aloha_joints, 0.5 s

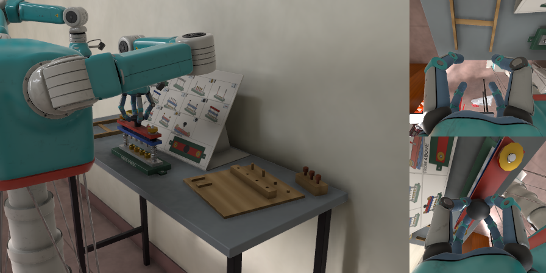R joints 96 26 -74 104 -84 88 115, 352 9 146, 0 0 -100, -96 29 1, 36, tips 0 -24 123, 26 0 123, 0 25 123, -23 0 123. L joints 113 100 -99 129 -69 84 1, 334 368 219, 0 -1 -100, 70 -71 0, 67, tips 0 40 123, 40 0 123, 0 -40 123, -41 0 123. Torso joints 397. Base. Camera -266 -1102 506, 59 74 -32, 78 -62 -1
[1.976, 1.747, -1.735, 2.243, -1.204, 1.474, 0.025, 0.53, 0.000, 0.040, 0.123, 0.040, 0.000, 0.123, 0.000, -0.040, 0.123, -0.041, 0.000, 0.123, 1.680, 0.448, -1.295, 1.817, -1.467, 1.530, 1.999, 0.28, 0.000, -0.024, 0.123, 0.026, 0.000, 0.123, 0.000, 0.025, 0.123, -0.023, 0.000, 0.123, 0.397, 0.000, 0.000, 0.000]

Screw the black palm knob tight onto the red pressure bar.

[1.976, 1.747, -1.735, 2.244, -1.204, 1.473, 0.025, 0.53, 0.000, 0.040, 0.123, 0.041, 0.000, 0.123, 0.000, -0.040, 0.123, -0.041, 0.000, 0.123, 1.712, 0.458, -1.327, 1.818, -1.445, 1.500, 2.928, 0.17, 0.000, -0.012, 0.118, 0.008, 0.000, 0.116, 0.000, 0.008, 0.116, -0.005, 0.000, 0.115, 0.397, 0.000, 0.000, 0.000]
